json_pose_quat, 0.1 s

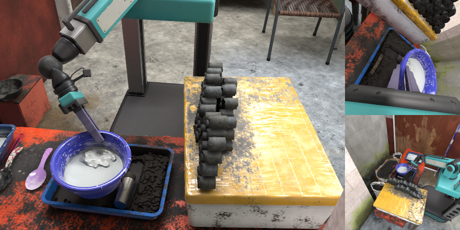R 581 -103 155, 35 60 -71, 82 17 55, 17. Camera 1301 236 864, -77 -11 -63, -14 99 0
{"arm": {"position": [0.581, -0.103, 0.155], "rotation": [0.026, -0.523, -0.764, -0.377], "gripper": 0.017}}

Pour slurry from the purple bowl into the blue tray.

{"arm": {"position": [0.588, -0.102, 0.160], "rotation": [0.011, -0.497, -0.780, -0.381], "gripper": 0.000}}
